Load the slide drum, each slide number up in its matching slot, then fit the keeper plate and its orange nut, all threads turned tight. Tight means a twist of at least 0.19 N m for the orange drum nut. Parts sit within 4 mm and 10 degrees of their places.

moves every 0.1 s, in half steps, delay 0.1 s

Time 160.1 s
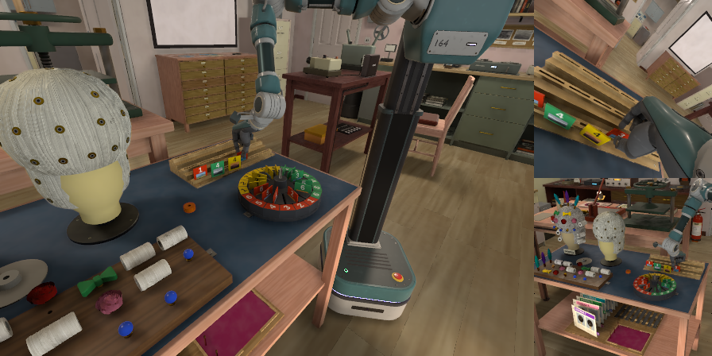C530 R480590449492599508438489577003t515534624i516560626m507543574r490540566l479539560e501477470

R502500499t500504500i500495500
R502500499t500504500i500495500
Rt500504500i500495500
Rt500504500i501495500
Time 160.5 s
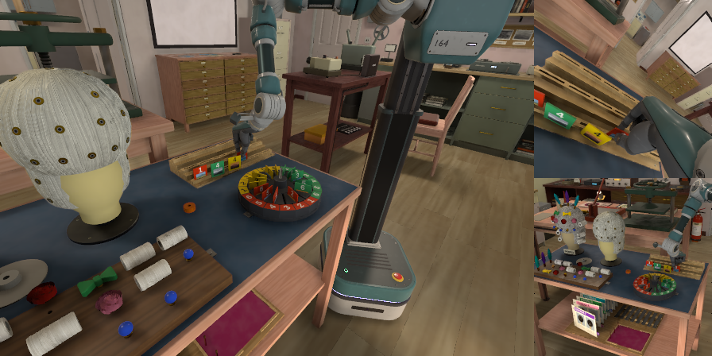C530 R480590449492599508438489577000t515538624i516554626m507543574r490540566l479539560e501477470

R502498501t500501500i500498500
R502488501t501505498i501494497m500500499r500500499l500500499
R502476501t501509496i501490496m500500497r500500497l500500497
R502454499t501512495i502489495l501500497
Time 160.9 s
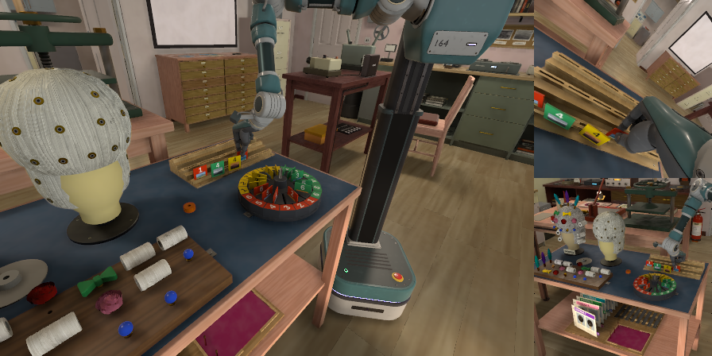C530 R480588449492599508438489577000t515539624i516553625m507544573r490540565l479539559e501475470

R505434495m500500497r500500497
R514414476498492501500m500500497r500500497l501501498e510446522
R529406451498480501500m500500497r500500497l500500498e511452526
R542414425497470503500m500500497r500500497l500500498
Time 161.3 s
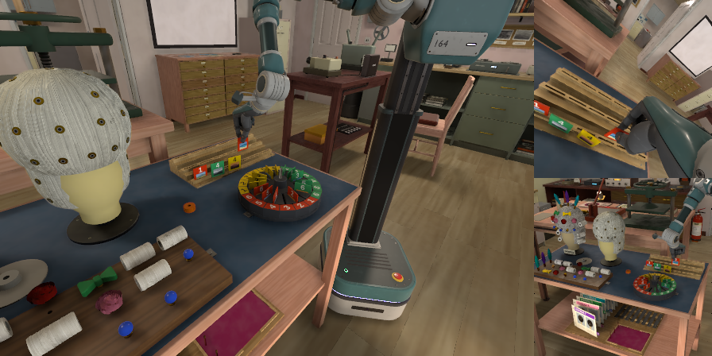C530 R483571444491599507433489573000t515540624i516553625m507544569r490540562l479540555e503464475

R552432406495464503500t502510497m500500497r500500497l500500498
R557452394495458503500
R559466387495456503500m500500497r500501497l500501498
R563478384494454502500
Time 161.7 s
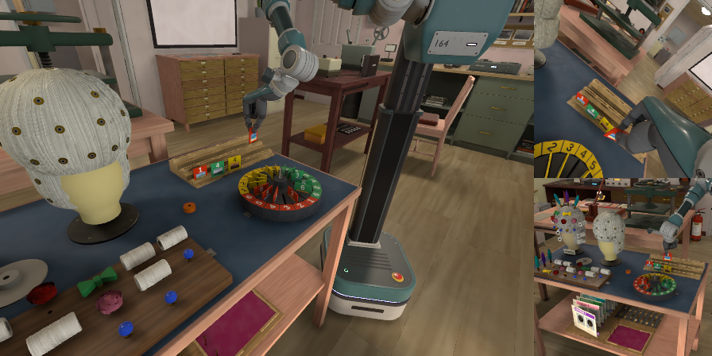C530 R494560422488599500415489551000t515540624i517552625m507544566r490540559l479540553e502468473

R565488384494454502500
R563502386492456502500m500501498r499501498l500501499
R562518389492456502500
R554538399494460502500
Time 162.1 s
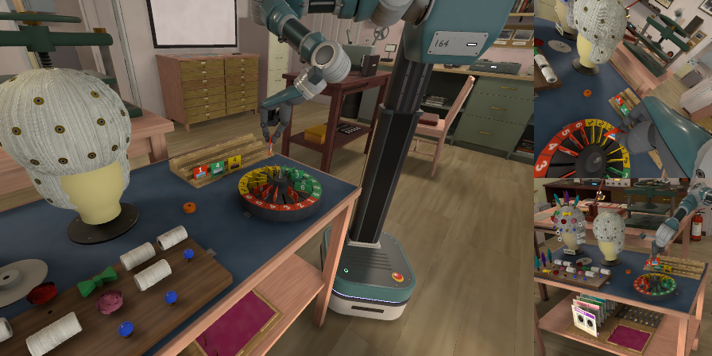C530 R507560397488599492403490521000t515540624i517552625m507545564r490542556l478541552e501486463

R546556416494466500500r500502499l500501499
R530570449496478499500
R515574479498490501500
R505560497
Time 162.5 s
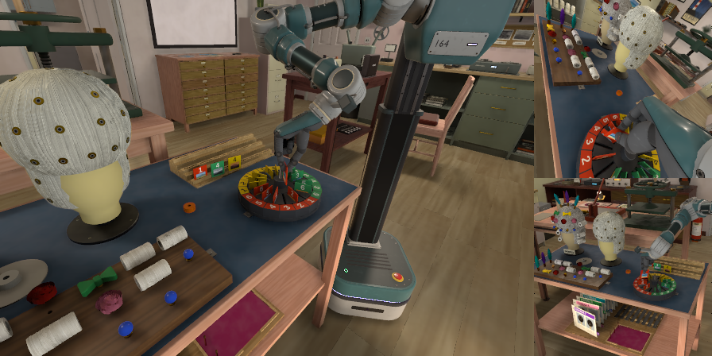C530 R514574384490599488401491504000t515540624i517552625m507545563r490543556l478542551e504501455

R503540503e504512493
R503518503
hold
hold
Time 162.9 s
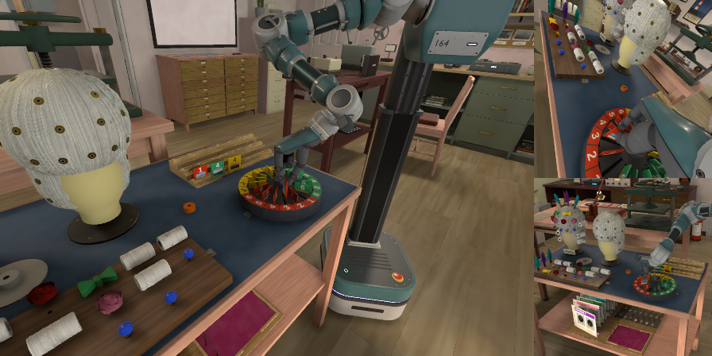C530 R514579384490599488401491504000t515540624i517552625m507545563r490543556l478542551e504503454

R501498502
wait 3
R502500501
R502504501501498502500
R504508499503496503500
R504508499503498503500
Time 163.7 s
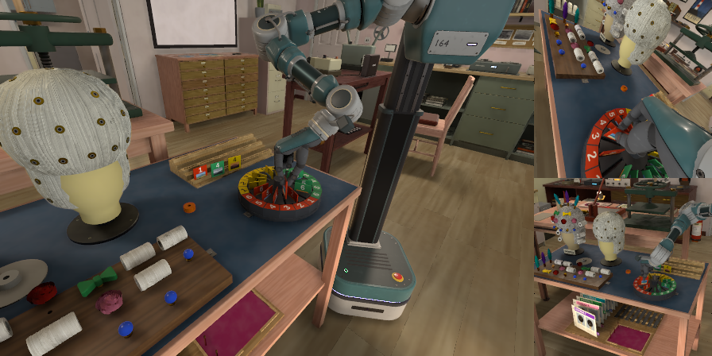C530 R514580384489599488401490503000t515540624i517552625m507545563r490543556l478542551e505504454

R504508501
R503510503
R502510506
R501510504504500501500
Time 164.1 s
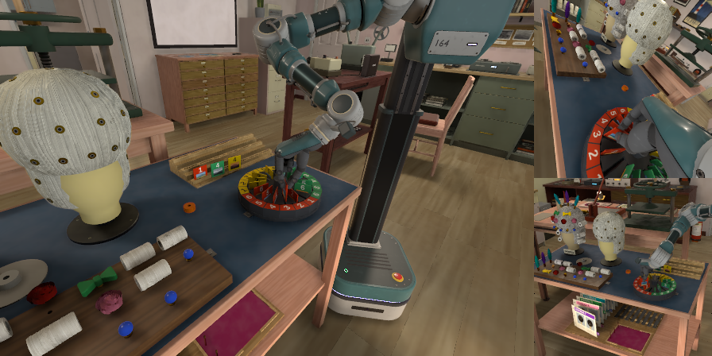C530 R514582384488599489401489503000t515540624i517552625m507545563r490543556l478542551e505505453

R502510499508500500500
R503508495511500501500
R505508495509500502500
R503510495509500502500
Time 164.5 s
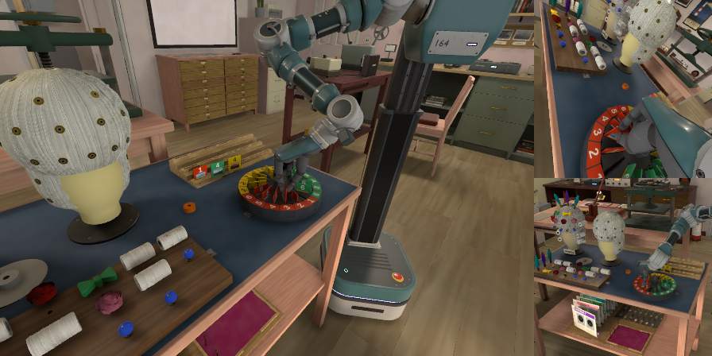C530 R514584384488599495401488502000t515540624i517552625m507545563r490543556l478542551e506508451

R503510497509500502500
R501508498509500502500
R501508498
R502510499
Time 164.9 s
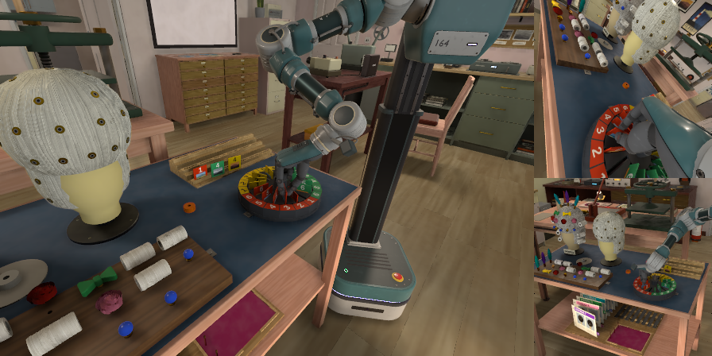C530 R514587383487599501401487501000t515540624i517552625m507545563r490543556l478542551e508511448

R502510501
R502508501
R502504501
hold
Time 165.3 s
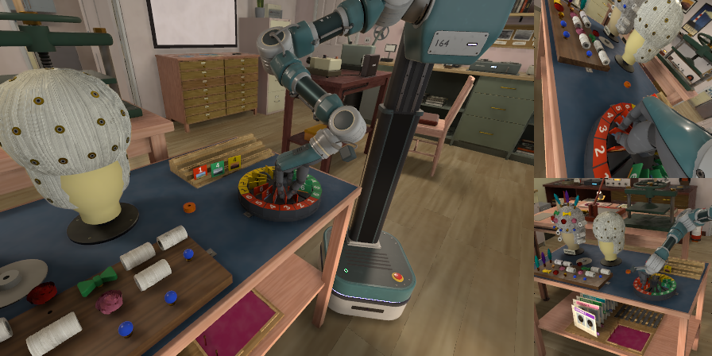C530 R514589383487599501401487501000t515540624i517552625m507545563r490543556l478542551e508512448

hold
Rt501506498i501494498
R502496501t500501500i500499500
Rt500499500i500501500
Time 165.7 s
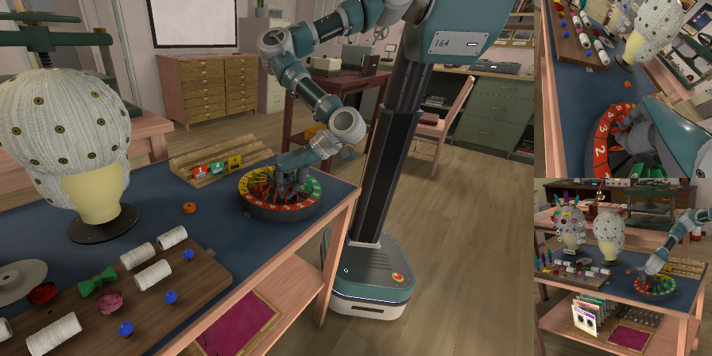C530 R514589383487599501401487501000t515539624i516553626m507545563r490543556l478542551e508512448

R502494501t500498500i500501500
R502490501t500498500i500502500
R501480502t500497500i499503500
R496466509500504500500t500494500i499507500m500499503r500499502l500499501
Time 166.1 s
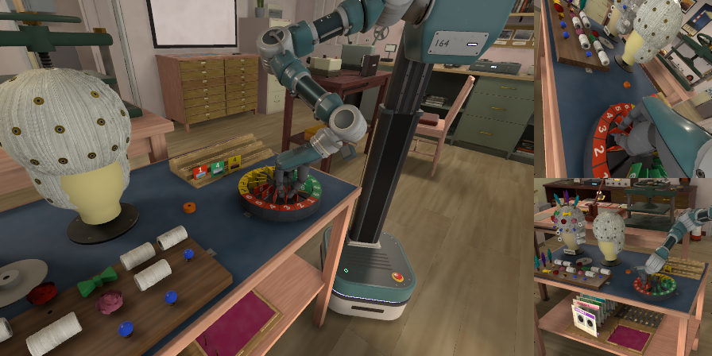C530 R514587383487599501401487501000t515537624i516555626m507545563r490543556l478542551e508511448

R487454522500512500500t500496500m500500504r500498506l501498505
R466454550500528500500t500497500m500499504r500498504l500498504
R444460579499544498500m500499507r500497504l501498506
R430472597498554499500r500498504
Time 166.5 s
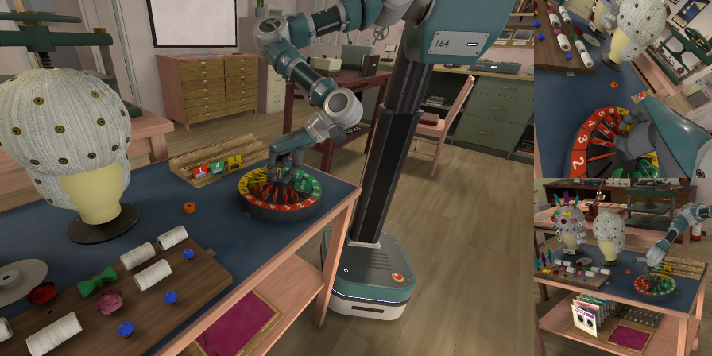C530 R507578393488599503403488520005t515533624i515561626m507544569r490541561l478540555e504502455

R426484604498558501500m499500505l501499504
R425492607500560500500
R424498605499560498500m500501502r500500502
R424506605500558500500m500500501
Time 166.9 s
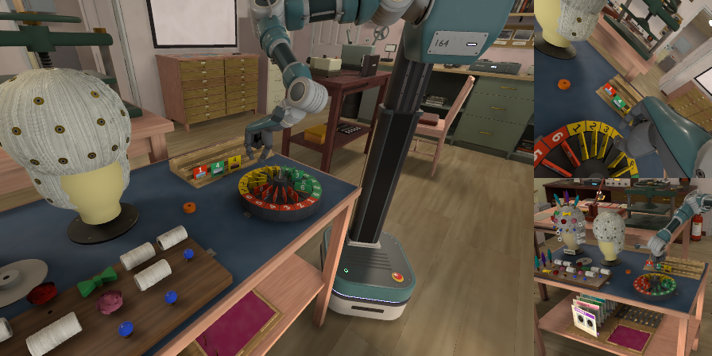C530 R491576416491599507421489560005t515532624i515562626m506543573r490539564l479539559e501487464

R428514604500556500500r500501501
R437520589498550501500r500501501
R450524571498540501500
R470526545500524500500
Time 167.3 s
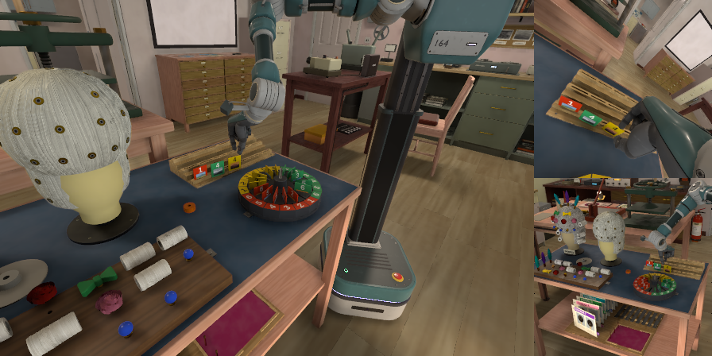C530 R477580434493599508447490584005t515532624i515562626m506543574r490540566l479539559e501479468

R486522524502512499500
R496514509
hold
hold
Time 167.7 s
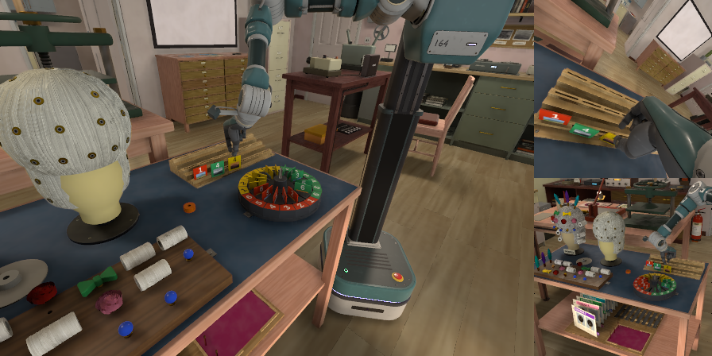C530 R475584437494599509452489587005t515532624i515562626m506543574r490540566l479539559e501481468

hold
R502498501
hold
R502498501
hold
R502500501
R502506501
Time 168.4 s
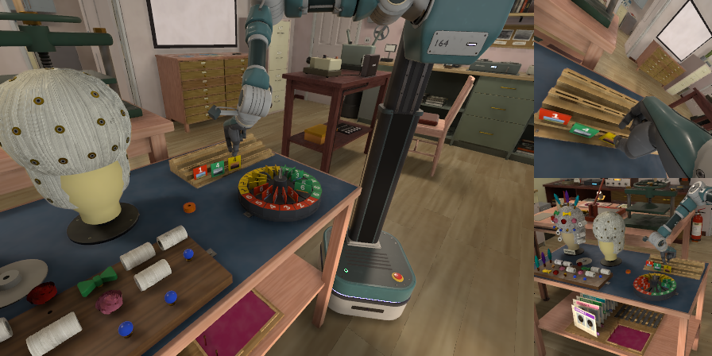C530 R475584437494599509452489587005t515532624i515562626m506543574r490540566l479539559e501481468

R502514501
R502522501
R504526501
R504520501
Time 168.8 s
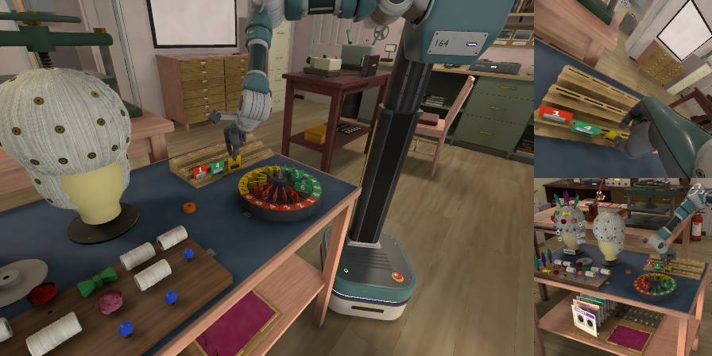C530 R475589437494599509452489587005t515532624i515562626m506543574r490540566l479539559e501484467

R502512501t500502500i500497500
R502506501t500504500i500495500
R502502501t500504500i500494500
R501500502t500504500i501494500
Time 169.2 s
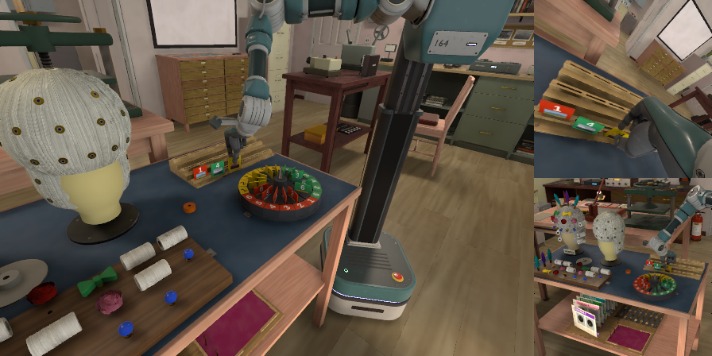C530 R475590438494599509452489587000t515535624i516557626m506543574r490540566l479539559e501486466

Rt500504500i501494500
Rt500504500i501495499
Rt500504500
R502496501t500502499i500496499
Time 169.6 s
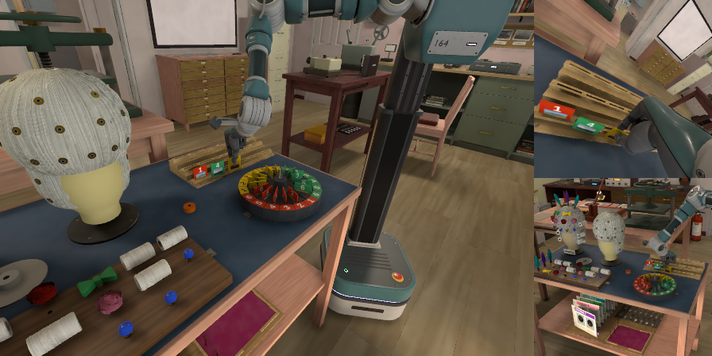C530 R475590438494599509452489587000t515538625i517553626m506543574r490540566l479539559e501486466

R502488501t501506498i501492498m500500498r500500499l500501499
R504476499499504502500t501510496i502487495m500500497r500500497l501500497
R509464494499512502500t501511496i502487495m500500497
R515456488499522502500t501513496m500500497r500500497l501500497
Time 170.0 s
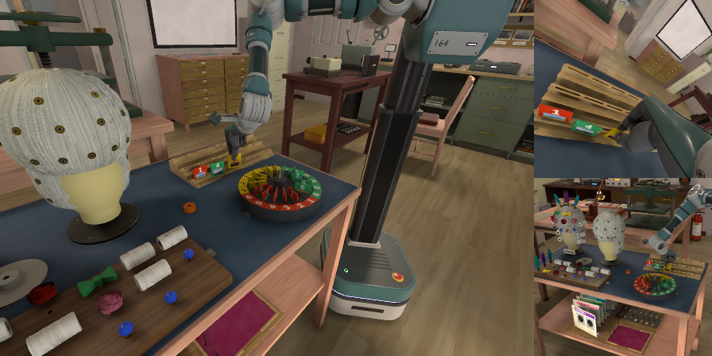C530 R475586437494599509455489589000t515538624i517551625m506543571r490540563l479539557e501483467

R525462477499538502500m500500497r500500497l500500497
R533472469499552502500m500500497
R538482465499558502500t502511496m500500497r500500497l500500498
R540484463499560504500m500500497r500500497l500501498
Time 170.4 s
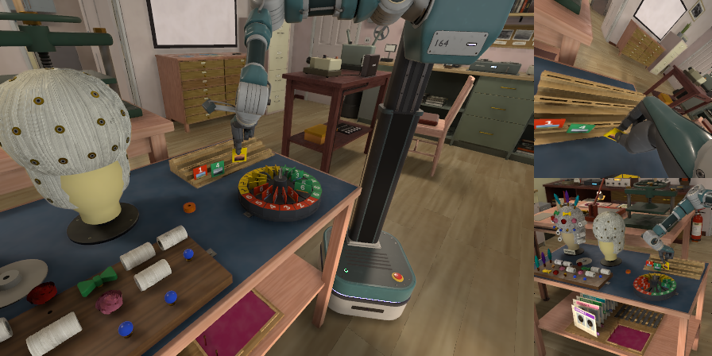C530 R481579431495599510488490599000t515539624i517552626m506544568r490540560l479539554e501486465

R540488465500562506500
R540490465500562506500m500500497r500501498l500501498
R538492465499560504500
R538494465501560504500
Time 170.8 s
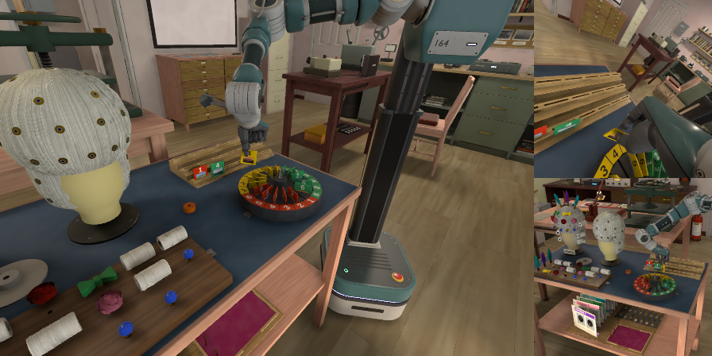C530 R490577423495599512533490594000t515539624i517552626m506544565r491541558l479540552e502493460

R538496465501560504500t501512496m500501498r499501499l500501499
R538498465501558504500
R534500470501552504500
R527504476501542504500t502512496r500501499l500501500
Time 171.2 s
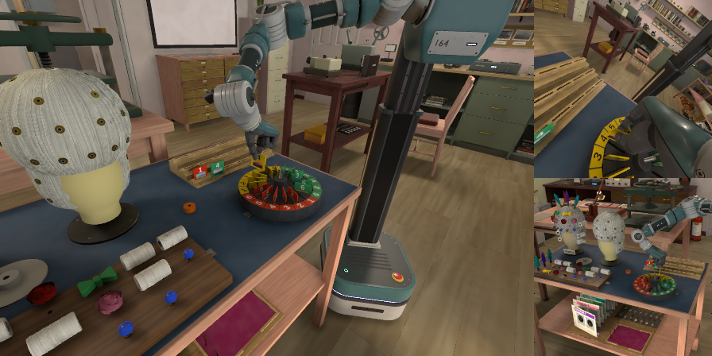C530 R497577416498599515569491572000t515539624i517552626m506545563r490541557l478541551e503497457

R517508487501528502500
R511512493500514500500
R506508498500506500500
hold
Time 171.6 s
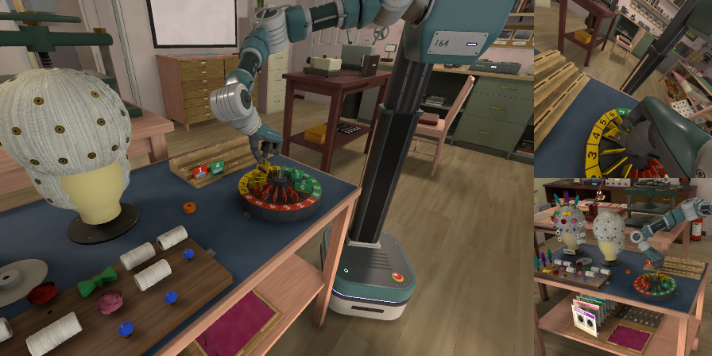C530 R500579413499599515579491561000t515539624i517552626m506545563r490542556l478542551e503499456

hold
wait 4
R503498503
hold
hold
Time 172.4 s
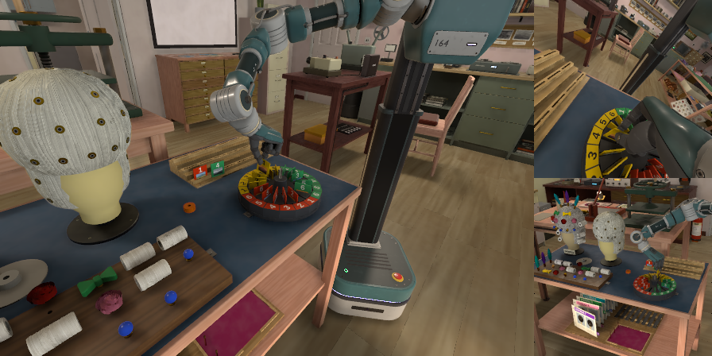C530 R500579413499599515579491561000t515539624i517552626m506545563r490542556l478542551e503499457

hold
R502500501
R503504503498498499500
R503508503
R503510503
R504510501
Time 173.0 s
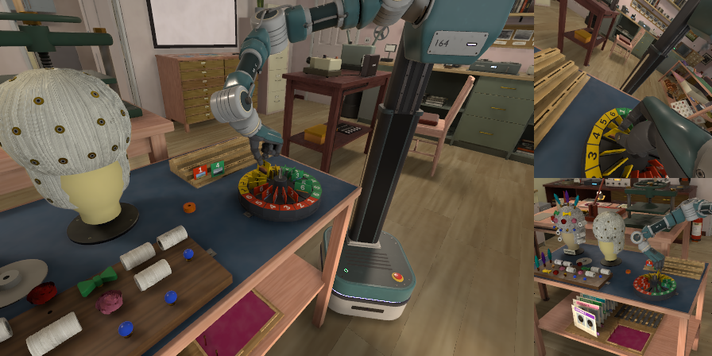C530 R500580414500599515578491562000t515539624i517552626m506545563r490542556l478542551e503500457

R504508499
R504508499497500497500
R501508502495500495500
R497508505492500494500
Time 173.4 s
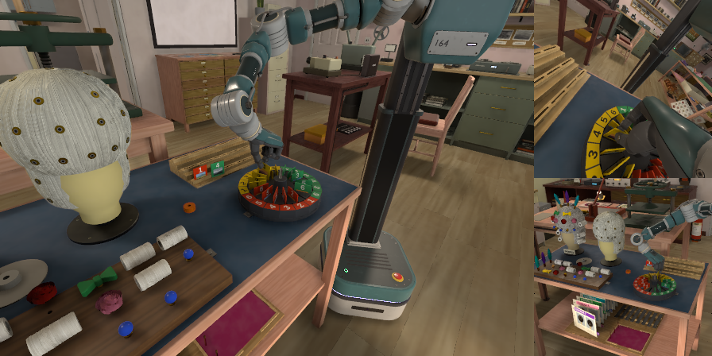C530 R500583413502599513578490562000t515539624i517552626m506545563r490542556l478542551e504501456

R498508507492500494500
R500510506494500493500
R498510507495500495500
R497510505495500495500
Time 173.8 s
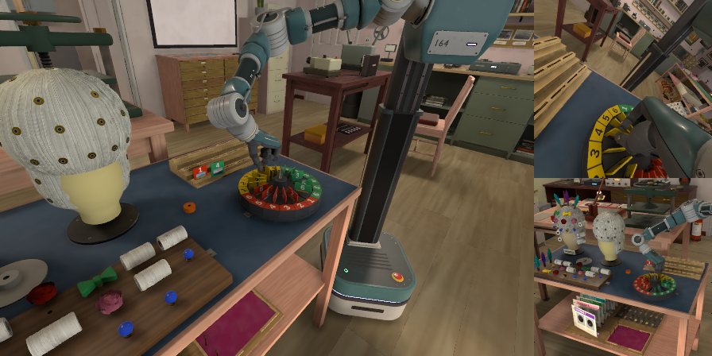C530 R499585414506599509577490563000t515539624i517552626m506545563r490542556l478542551e504501457

R499508504495500495500
R502508501
R502508501
R502510501
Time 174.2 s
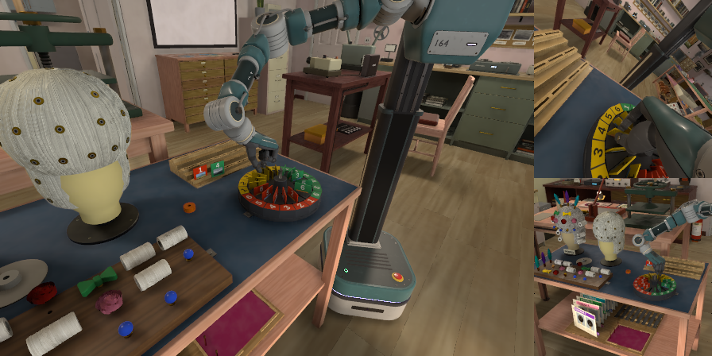C530 R499587414509599506577489563000t515539624i517552626m506545563r490542556l478542551e504502457

hold
hold
Ri502489496r500501500
Rt501506498i501495498
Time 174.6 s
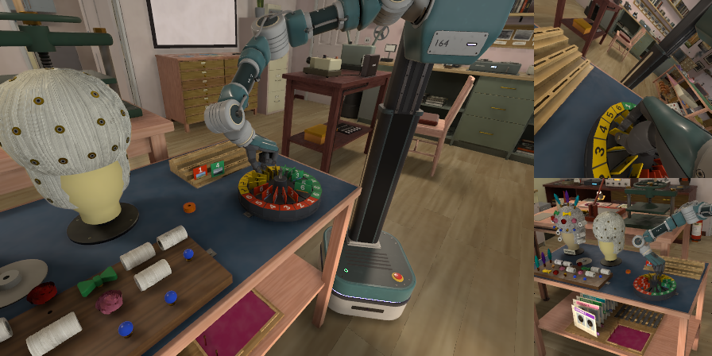C530 R499588414509599506577490563000t515539624i517552626m506545563r490542556l478542551e504503457

Rt500499500i500500499r500499500
R502496501i500501500r500499500
R502494501t500498500i500501500
R502488501t500498500i500502500
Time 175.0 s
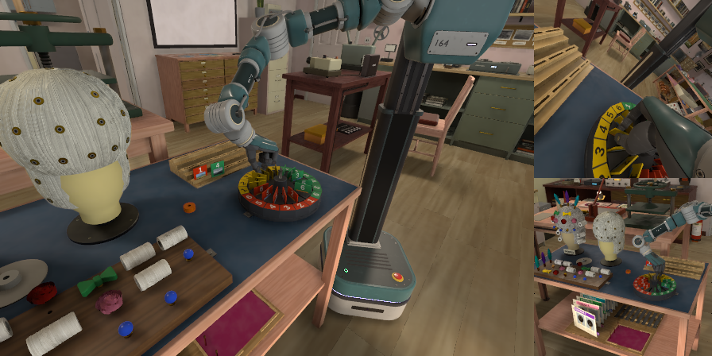C530 R499588414509599506577489563000t515537624i516554626m506545563r490542556l478542551e504502457

R501482502t500497500i499503500
R495476505500490500500t501493500i499508500m500500502r500499502l500500502
R486472508500478500500t501495500m500499507r500499506l501498505
R471474514501462502500t500498500m500499505r500500505l501497505
